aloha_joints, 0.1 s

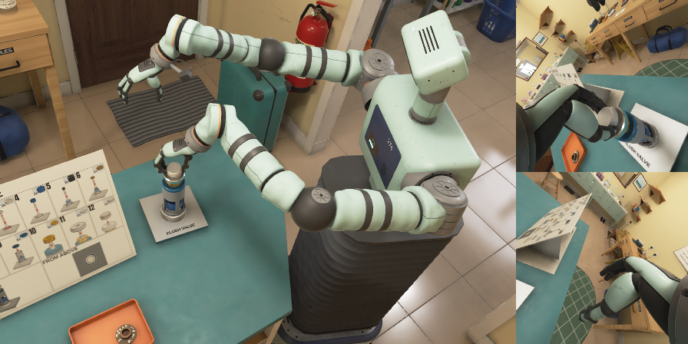R joints 92 29 -32 48 77 -103 56, 694 -149 307, 0 0 -100, 100 4 0, 68, tips 13 -1 105, 18 79 105, 4 80 105. L joints 99 28 -74 69 89 -87 89, 622 -7 207, 0 0 -100, -100 3 0, 31, tips 13 -18 104, 17 -61 105, 4 -62 105. Torso joints 282. Base. Camera 667 738 1105, -21 -61 -76, -98 16 15
[1.725, 0.490, -1.299, 1.204, 1.556, -1.524, 1.556, 0.38, 0.013, -0.018, 0.104, 0.017, -0.061, 0.105, 0.004, -0.062, 0.105, 1.610, 0.507, -0.564, 0.829, 1.340, -1.799, 0.970, 0.84, 0.013, -0.001, 0.105, 0.018, 0.079, 0.105, 0.004, 0.080, 0.105, 0.282, 0.000, 0.000, 0.000]

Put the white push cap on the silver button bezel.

[1.722, 0.489, -1.300, 1.205, 1.551, -1.522, 1.558, 0.40, 0.013, -0.017, 0.104, 0.017, -0.063, 0.105, 0.004, -0.064, 0.105, 1.610, 0.507, -0.564, 0.831, 1.340, -1.800, 0.971, 0.84, 0.013, -0.001, 0.105, 0.018, 0.079, 0.105, 0.004, 0.080, 0.105, 0.282, 0.000, 0.000, 0.000]
